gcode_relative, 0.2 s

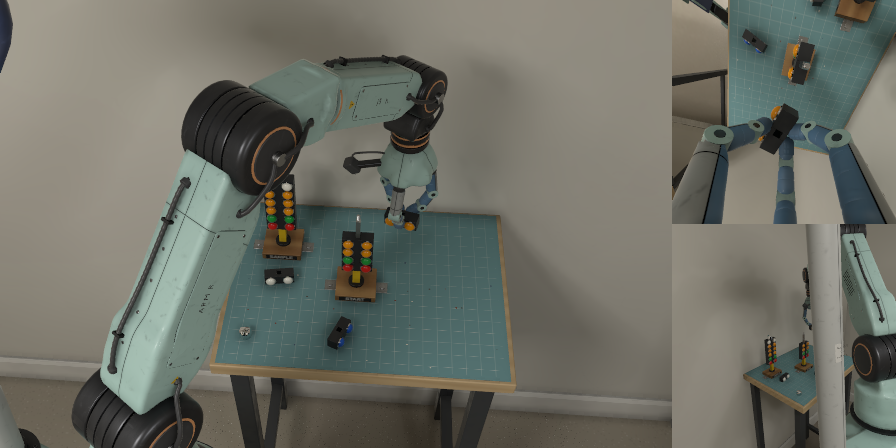R 500 -152 227, -5 -3 -100, 100 5 -5, 16, tips 0 -24 147, 10 8 144, -8 8 144. Base. Camera -310 -398 1149, 60 27 -75, 42 -91 0

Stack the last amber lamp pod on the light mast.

G91 G1 X-4.7 Y30.2 Z19.3 A0.6 B1.0 C11.4 S0.9
